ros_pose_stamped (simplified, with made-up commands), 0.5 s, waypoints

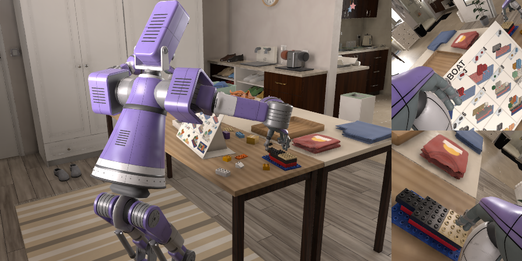R 485 -386 902, -10 7 -99, 78 -61 -12, 85, tips 17 2 122, 23 102 125, 5 102 125, -10 40 66. L 611 223 1113, 0 0 -100, -51 86 0, 46, tips 15 -17 124, 23 -78 125, 6 -78 125, -10 -41 66. Base. Camera -1073 -834 1498, 83 47 -30, 48 -88 -3
right_pose: {position: {x: 0.4846, y: -0.3862, z: 0.9024}, orientation: {x: -0.898, y: -0.437, z: 0.028, w: 0.054}}
right_gripper: {position: 0.0849}
right_thumb: {thumb_x: 0.0174, thumb_y: 0.0021, thumb_z: 0.1221}
right_index: {index_x: 0.0228, index_y: 0.1023, index_z: 0.1254}
right_middle: {middle_x: 0.0052, middle_y: 0.1017, middle_z: 0.1253}
right_ring: {ring_x: -0.0100, ring_y: 0.0403, ring_z: 0.0662}
left_pose: {position: {x: 0.6105, y: 0.2231, z: 1.1134}, orientation: {x: -0.264, y: 0.965, z: 0.000, w: 0.001}}
left_gripper: {position: 0.0462}
left_thumb: {thumb_x: 0.0149, thumb_y: -0.0166, thumb_z: 0.1241}
left_index: {index_x: 0.0234, index_y: -0.0776, index_z: 0.1250}
left_middle: {middle_x: 0.0059, middle_y: -0.0781, middle_z: 0.1248}
left_ring: {ring_x: -0.0101, ring_y: -0.0405, ring_z: 0.0659}
base: {forward: 0.0000, left: 0.0000, turn_left: 0.000}

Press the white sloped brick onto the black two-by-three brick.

right_pose: {position: {x: 0.4845, y: -0.3862, z: 0.9022}, orientation: {x: -0.897, y: -0.437, z: 0.028, w: 0.054}}
right_gripper: {position: 0.0960}
right_thumb: {thumb_x: 0.0151, thumb_y: -0.0123, thumb_z: 0.1228}
right_index: {index_x: 0.0236, index_y: 0.1059, index_z: 0.1247}
right_middle: {middle_x: 0.0061, middle_y: 0.1060, middle_z: 0.1252}
right_ring: {ring_x: -0.0099, ring_y: 0.0403, ring_z: 0.0660}
left_pose: {position: {x: 0.6105, y: 0.2231, z: 1.1132}, orientation: {x: -0.264, y: 0.965, z: 0.000, w: 0.001}}
left_gripper: {position: 0.0464}
left_thumb: {thumb_x: 0.0149, thumb_y: -0.0163, thumb_z: 0.1241}
left_index: {index_x: 0.0234, index_y: -0.0777, index_z: 0.1250}
left_ring: {ring_x: -0.0101, ring_y: -0.0406, ring_z: 0.0650}
base: {forward: -0.0001, left: -0.0001, turn_left: 0.000}
